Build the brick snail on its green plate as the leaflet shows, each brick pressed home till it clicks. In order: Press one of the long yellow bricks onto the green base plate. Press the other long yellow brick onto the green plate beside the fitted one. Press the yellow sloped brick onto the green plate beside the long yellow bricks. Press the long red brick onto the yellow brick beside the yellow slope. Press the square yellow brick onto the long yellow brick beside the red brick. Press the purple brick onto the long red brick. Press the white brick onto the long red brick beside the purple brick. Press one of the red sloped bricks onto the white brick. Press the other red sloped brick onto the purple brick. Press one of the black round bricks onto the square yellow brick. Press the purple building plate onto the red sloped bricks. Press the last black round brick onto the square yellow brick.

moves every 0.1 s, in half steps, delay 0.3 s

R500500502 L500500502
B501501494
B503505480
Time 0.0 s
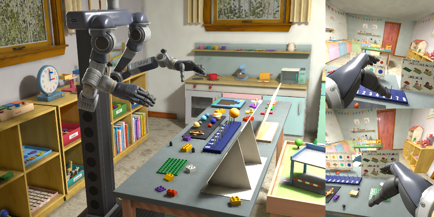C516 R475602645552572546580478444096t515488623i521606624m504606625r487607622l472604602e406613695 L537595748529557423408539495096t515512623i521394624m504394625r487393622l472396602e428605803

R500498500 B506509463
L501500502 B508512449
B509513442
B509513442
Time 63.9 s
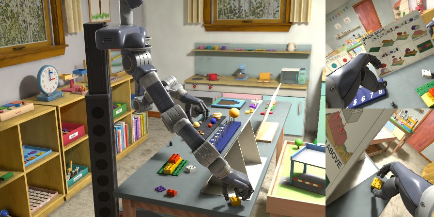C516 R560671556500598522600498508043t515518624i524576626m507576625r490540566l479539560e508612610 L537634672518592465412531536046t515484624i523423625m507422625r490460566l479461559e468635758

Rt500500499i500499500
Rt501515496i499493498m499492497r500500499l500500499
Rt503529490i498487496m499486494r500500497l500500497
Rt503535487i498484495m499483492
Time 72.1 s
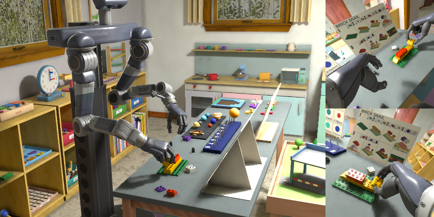C516 R499661621532590531592478468027t516526624i523568625m506566625r490543556l478542551e406635667 L511651685488594469426512566046t515484624i523422625m507422625r490460566l479461559e435625760

L529522583503494505500
L524520572503496505500
L518518562
L513518548501498502500
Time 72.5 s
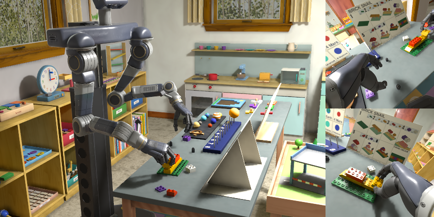C516 R499663621532590531592478468027t515526624i523568625m506566625r490543556l478542551e406634667 L520657708485594469420507560046t515484624i523422625m507422625r490460566l479461559e434625754

Rt499518495i500492498 L508518537
L503516521
L502512511
hold
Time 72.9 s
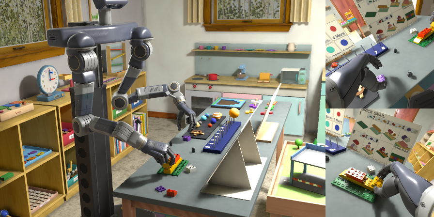C516 R499663621532590530592478468027t515526624i523568625m506566625r490543556l478542551e406634667 L525661722483594470419504558046t515484624i523422625m507422625r490460566l479461559e438627751

hold
hold
hold
L498500501
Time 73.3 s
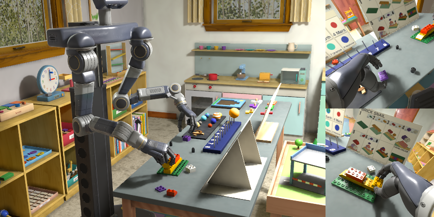C516 R499663621532590530592478468027t514526624i524567625m506567626r490543556l478542551e406634667 L526664725483594470419503558046t515484624i523422625m507422625r490460566l479461559e439628750

L496500499
hold
Rt502517495
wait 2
Rt502519495
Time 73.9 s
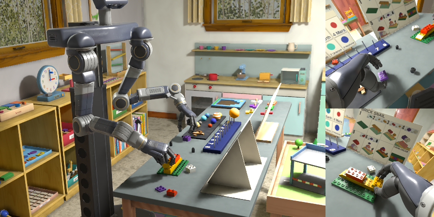C516 R499663621532590530592478468027t514526624i524567625m506567626r490543556l478542551e406634667 L525664725483594470418503558046t515484624i523422625m507422625r490460566l479461559e439628751

Rt502521494i498491498m500489496
hold
hold
hold
R498502501502504500500 L502504499500498500500
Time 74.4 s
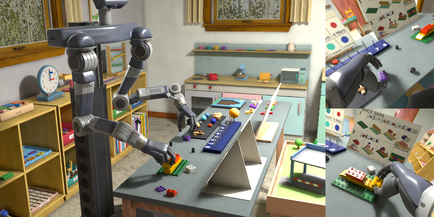C516 R499663621532590530592478468027t514526624i524567625m506567625r490543556l478542551e406634667 L525664725483594470419503558046t515484624i523422625m507422625r490460566l479461559e439628751

R497506503502508500500 L507510496501498502500t500494499i500502500m499502500r500500499
R501506504 L507520496t500498500r500499500
R503504503 L507528498t500493499i500503500m500503500r500500499
R503500503 L502530499t500501501i500499501m500499501r500500501
